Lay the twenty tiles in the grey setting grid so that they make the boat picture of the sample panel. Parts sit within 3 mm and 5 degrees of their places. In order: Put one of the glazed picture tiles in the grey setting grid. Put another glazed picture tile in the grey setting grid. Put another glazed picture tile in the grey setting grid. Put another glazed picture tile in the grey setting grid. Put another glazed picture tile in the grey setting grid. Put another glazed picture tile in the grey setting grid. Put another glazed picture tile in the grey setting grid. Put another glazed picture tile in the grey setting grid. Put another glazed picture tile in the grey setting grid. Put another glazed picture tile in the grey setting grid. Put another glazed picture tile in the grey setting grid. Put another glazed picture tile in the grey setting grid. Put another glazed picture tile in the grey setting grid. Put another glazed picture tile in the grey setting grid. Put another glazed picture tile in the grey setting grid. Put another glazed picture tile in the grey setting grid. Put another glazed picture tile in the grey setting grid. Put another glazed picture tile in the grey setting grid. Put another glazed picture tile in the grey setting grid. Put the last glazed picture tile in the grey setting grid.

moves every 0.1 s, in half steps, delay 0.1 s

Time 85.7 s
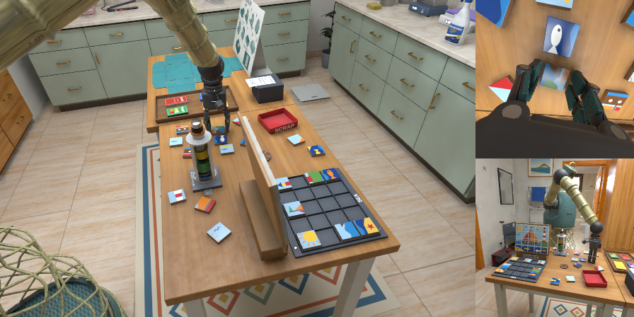C539 R474657491500600500400500498055e448512412

hold
hold
R498498501500500500475
hold
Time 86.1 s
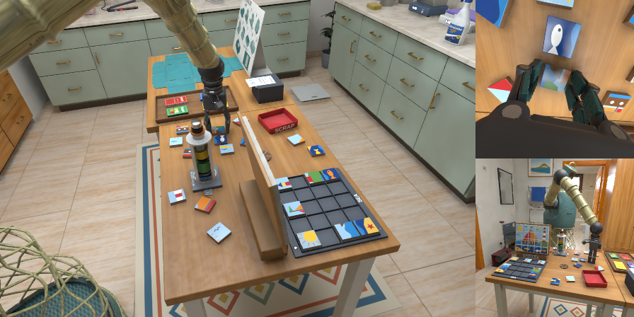C539 R474658491500600500400500498054e448512412

hold
hold
hold
hold
R500486500
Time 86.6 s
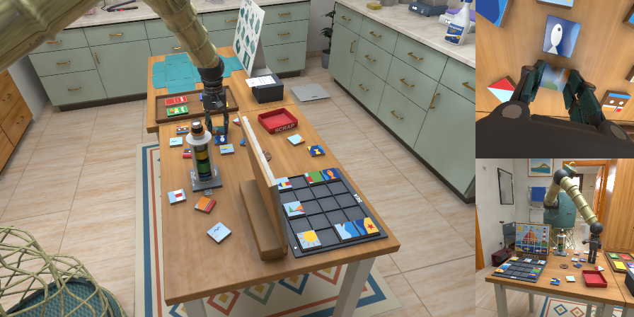C539 R474658491500600500400500498045e448512412

R501472497
R508454490
R517446479
R539456458498498501500
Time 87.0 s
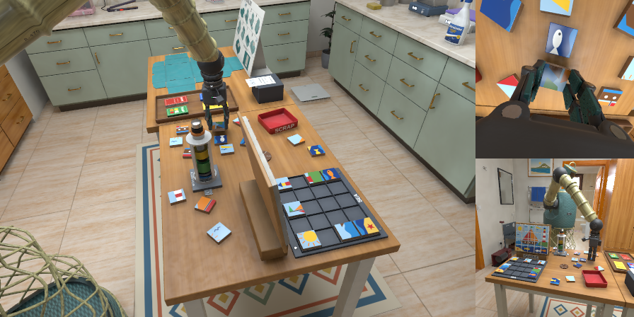C539 R476649489501600500400501498045e448506408

R559474437
R576488419501496502500
R584494409500494500500e548502416
R585498407500494500500
